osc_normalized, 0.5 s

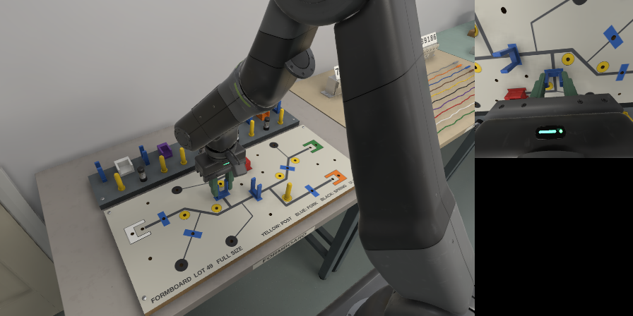R 515 66 31, 0 0 -100, 0 100 0, 31. Base. Camera 100 306 591, 60 -41 -69, -55 -83 2

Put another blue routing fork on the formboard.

[0.001, 0.001, -0.007, 0.000, 0.000, 0.000, 0.24, 0.000, 0.000, 0.000]
